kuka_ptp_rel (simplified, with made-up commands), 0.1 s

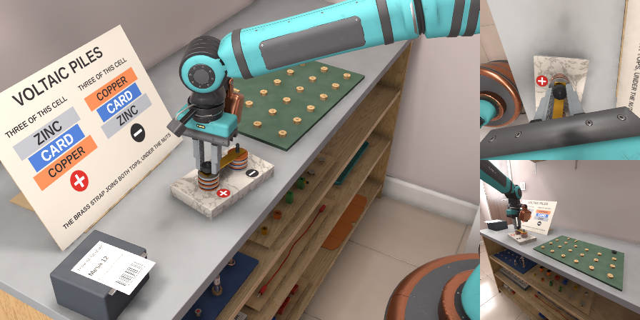R joints -43 9 100 0 71 109, 554 461 79, 0 0 -100, 91 41 0, 24. Camera -182 1039 775, 60 -54 -59, -67 -75 1

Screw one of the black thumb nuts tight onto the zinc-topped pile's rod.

PTP_REL {A1 0.03, A2 -0.01, A3 0.01, A4 -0.02, A5 0.02, A6 -0.07}
GRIP(36.0)
